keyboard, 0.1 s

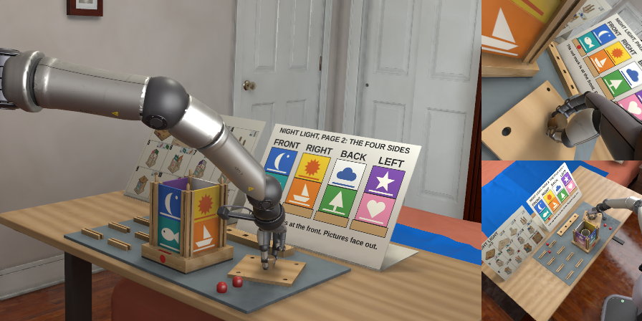R 77 495 1393, 0 100 0, 31 0 95, 15, tips 13 23 105, 21 50 106, 5 52 105, -8 34 51. Base. Camera 526, 1 20 98, 100 -4 0

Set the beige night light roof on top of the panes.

> x15 ring 0 0 -2
